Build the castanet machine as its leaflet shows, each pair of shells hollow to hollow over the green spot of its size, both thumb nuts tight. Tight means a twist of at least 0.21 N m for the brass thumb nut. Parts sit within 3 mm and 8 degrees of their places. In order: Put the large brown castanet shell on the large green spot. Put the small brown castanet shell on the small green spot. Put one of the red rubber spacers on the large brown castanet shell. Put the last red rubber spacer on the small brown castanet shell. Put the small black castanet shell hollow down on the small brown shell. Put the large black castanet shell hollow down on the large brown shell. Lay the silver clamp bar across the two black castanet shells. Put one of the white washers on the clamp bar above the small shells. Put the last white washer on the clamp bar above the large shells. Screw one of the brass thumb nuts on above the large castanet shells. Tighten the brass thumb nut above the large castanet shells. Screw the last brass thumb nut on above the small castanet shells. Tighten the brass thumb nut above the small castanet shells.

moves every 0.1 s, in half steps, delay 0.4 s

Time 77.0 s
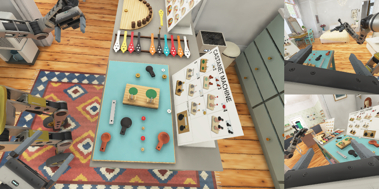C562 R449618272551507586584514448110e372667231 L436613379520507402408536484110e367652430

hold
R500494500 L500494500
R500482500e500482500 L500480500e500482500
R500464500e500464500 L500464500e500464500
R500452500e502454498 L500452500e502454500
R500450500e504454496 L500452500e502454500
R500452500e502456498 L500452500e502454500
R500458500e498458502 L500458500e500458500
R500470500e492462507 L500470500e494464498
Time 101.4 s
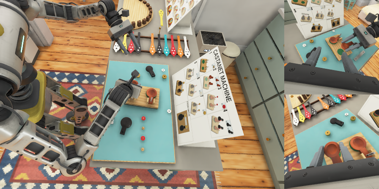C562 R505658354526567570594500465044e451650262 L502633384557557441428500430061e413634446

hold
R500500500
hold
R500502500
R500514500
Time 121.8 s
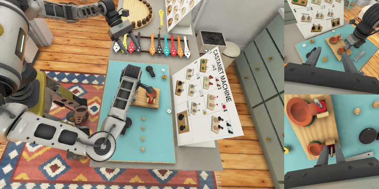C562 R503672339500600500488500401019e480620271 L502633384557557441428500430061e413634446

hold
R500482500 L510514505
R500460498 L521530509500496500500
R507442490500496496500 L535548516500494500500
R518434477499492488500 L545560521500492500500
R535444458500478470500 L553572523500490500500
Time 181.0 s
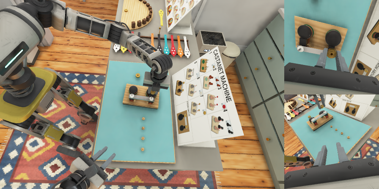C562 R485649270549557566580500440029e393604206 L529659341499600500599501487026e484619394

L500508500
L500508502
L500506502
L500506500
L500508500
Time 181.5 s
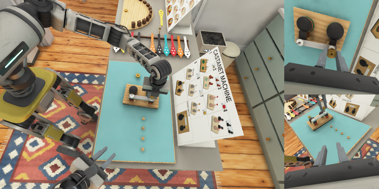C562 R485649270549557566580500440029e393604206 L528660336499600500599501487026e484619391

L500508500
L500506500
L500506500
hold
hold
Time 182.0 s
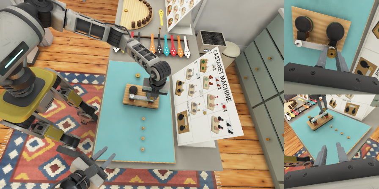C562 R485649270549557566580500440029e393604206 L528662336499600500599501487026e484620391

L500502500500546500500
L500502500500592500500
L500502500500612500500
L500502500500614500500
L502502500500614500500
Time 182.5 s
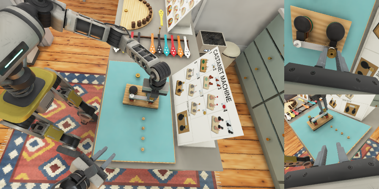C562 R485649270549557566580500440029e393604206 L528663336499600500599501487026e483620391

L502502500500614500500
L502502500500614500500
L502502500500614500500
L502502500500614500500
L502502500500614500500
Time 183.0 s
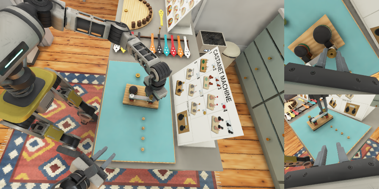C562 R485649270549557566580500440029e393604206 L528663336500600501547501412026e485616393

L502502500500614500500
L502502500500614500500
L502502498500614500500
L502502498500614500500
L502502498500614500500
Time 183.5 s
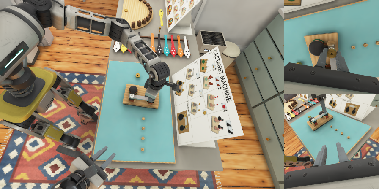C562 R485649270549557566580500440029e393604206 L528663336500600501447501415026e486613394

L500502498500614500500
L500502498500614500500
L500502498500614500500
L500502498500614500500
L500502498500614500500
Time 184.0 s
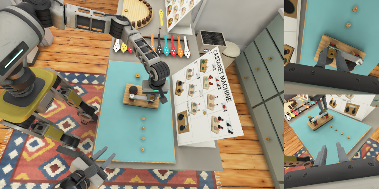C562 R485649270549557566580500440029e393604206 L528663336501600500400501503026e487609395

L500502498500614500500
L500502500500614500500
L500502500500614500500
L500502500502610500500
L500502500502582500500
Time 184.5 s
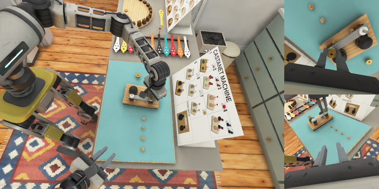C562 R485649270549557566580500440029e393604206 L528663336500600499453501588026e487607396

L500502500500550500515
L500502500500522500511
hold
hold
hold
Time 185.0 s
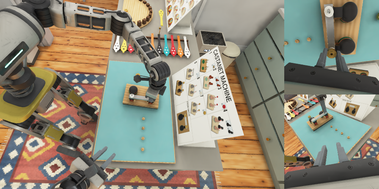C562 R485649270549557566580500440029e393604206 L528663336500600500545500590026e488605395

L500500500
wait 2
L500500500500452500500e498510500
L500500500500402500500
L500500500500380500500
L500500500500378500500
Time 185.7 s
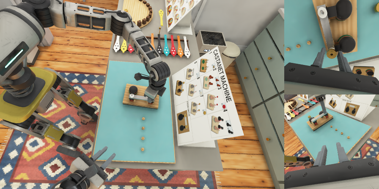C562 R485649270549557566580500440029e393604206 L528664336500600500553500585037e488605395

L500500500500378500500
L500500500500378500500
L500500500500378500500
L500502500500378500500
L500500500500378500500
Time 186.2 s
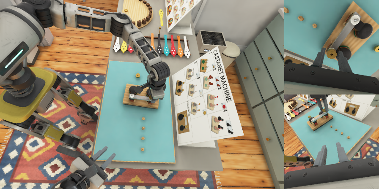C562 R485649270549557566580500440029e393604206 L528664336500600500466500594037e487607395

L500500500500378500500
L500500500500378500500
L500500500500378500500e494520496
L500500500500378500500
L500500500500378500500
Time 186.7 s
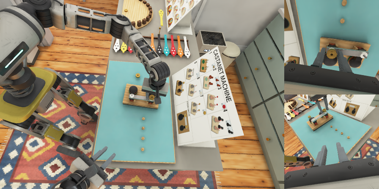C562 R485649270549557566580500440029e393604206 L528664336500600500401500510037e487609395

L500500500500378498500
L498500500500380500500
L500500500500380500500
L500500500500378500500
L500502500500378500500
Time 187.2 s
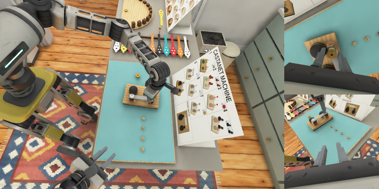C562 R485649270549557566580500440029e393604206 L528663336500600500448500415037e486613394

L500500500500378500500
L500500500500378500500
L500500500500378500500
L500500500500378500500
L500500500500384500500
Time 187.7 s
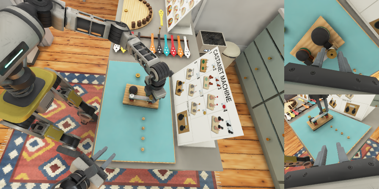C562 R485649270549557566580500440029e393604206 L528664336500600500553500415037e485617393

L498502500500414502500
L500500500500450500483
L500500500500478500500
hold
hold
